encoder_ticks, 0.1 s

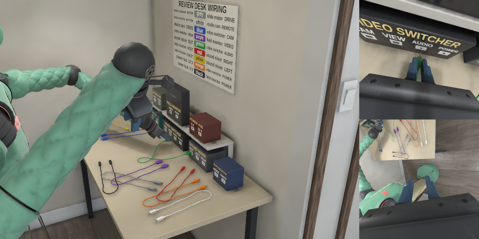R joints 120 100 -83 117 -49 105 -155, 437 -566 546, 8 52 -85, 16 -85 -50, 30. L joints 80 47 -105 103 -152 54 84, 882 238 51, 71 1 -70, 1 -100 -1, 11. Torso joints 711. Base. Camera 199 -1352 890, 40 83 -39, 90 -44 -1
3409,3186,1108,3378,1496,3247,288,30,2959,2588,849,3220,320,2666,3004,11,711,0,0,2048

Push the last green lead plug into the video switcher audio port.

3409,3186,1108,3378,1496,3247,288,30,2959,2588,849,3220,320,2666,3004,5,711,0,0,2048
